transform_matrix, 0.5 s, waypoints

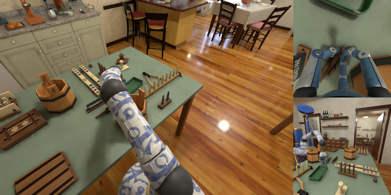R 663 -31 19, 2 0 -100, -96 -27 -2, 5, tips 0 -15 146, 5 7 142, -5 7 142. Base. Camera 11 113 730, 61 -33 -72, -47 -88 0
matrix: 0.269 -0.963 0.016 0.663 -0.963 -0.269 0.000 -0.031 0.004 -0.015 -1.000 0.019; gripper: 0.005; thumb: 0.000 -0.015 0.146; index: 0.005 0.007 0.142; middle: -0.005 0.007 0.142
base: 0.000 0.000 0.000

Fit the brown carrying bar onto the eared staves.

matrix: 0.269 -0.963 0.016 0.663 -0.963 -0.269 0.000 -0.031 0.004 -0.015 -1.000 0.032; gripper: 0.022; thumb: 0.000 0.013 0.127; index: -0.019 -0.010 0.120; middle: 0.019 -0.011 0.119
